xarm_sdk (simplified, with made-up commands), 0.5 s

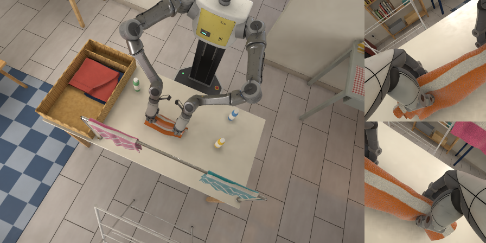R 702 -125 867, -10 10 -99, 100 1 -10, 25, tips 15 30 135, 25 71 136, 7 71 135, -11 71 131. L 706 30 867, -9 -11 -99, -100 -1 9, 24, tips 15 -30 134, 25 -71 136, 7 -70 135, -11 -71 131. Base. Camera 1163 120 2218, -35 -5 -93, -40 91 10
right.set_servo_cartesian([701.7, -124.7, 866.5, -174.3, -5.9, 89.8])
right.set_gripper_position(206)
right.move_thumb(15.1, 29.6, 134.5)
right.move_index(25.2, 70.7, 135.8)
right.move_middle(6.7, 71.2, 135.4)
right.move_ring(-11.0, 71.3, 131.5)
left.set_servo_cartesian([705.8, 30.0, 866.8, 174.7, -6.0, -88.8])
left.set_gripper_position(197)
left.move_thumb(15.2, -30.3, 134.4)
left.move_index(24.8, -70.5, 135.8)
left.move_middle(6.6, -70.4, 135.3)
left.move_ring(-11.2, -70.8, 131.1)
base.move(0.0, 0.0, 0.0)

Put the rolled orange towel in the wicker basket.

right.set_servo_cartesian([707.8, -113.8, 940.5, -183.3, -5.9, 90.7])
right.set_gripper_position(69)
right.move_thumb(16.0, 33.2, 134.5)
right.move_index(25.1, 69.8, 135.5)
right.move_middle(5.7, 69.3, 134.5)
right.move_ring(-11.0, 70.6, 131.3)
left.set_servo_cartesian([709.6, 42.2, 941.1, 183.4, -6.2, -89.6])
left.set_gripper_position(164)
left.move_thumb(15.3, -34.9, 133.9)
left.move_index(24.9, -68.9, 135.0)
left.move_middle(6.5, -70.2, 135.1)
left.move_ring(-11.1, -67.1, 131.5)
